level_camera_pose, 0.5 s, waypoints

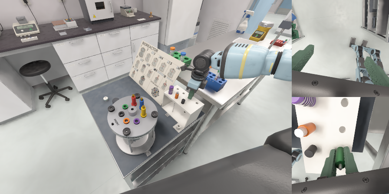R 243 458 453, 0 100 0, 59 0 81, 16. L -457 232 28, 0 100 0, 96 0 27, 110. Base. Head -16 46. Camera 618, 0 72 69, 100 0 0
R561615363500600500559500581016 L386558257500600500596500527110 B500500500 E500500

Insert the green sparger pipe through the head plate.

R560578362500600500559500581007 E499500
